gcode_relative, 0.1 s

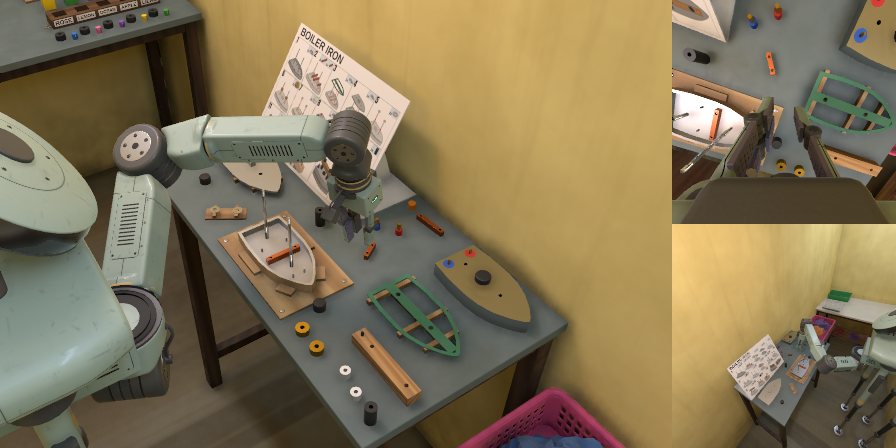R 702 57 131, 18 7 -98, 33 -94 0, 26. Base. Camera 122 -726 1023, 41 62 -67, 83 -55 0

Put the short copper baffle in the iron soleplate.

G91 G1 X12.5 Y9.8 Z-14.4 A1.0 B-2.7 C2.3 S25.6
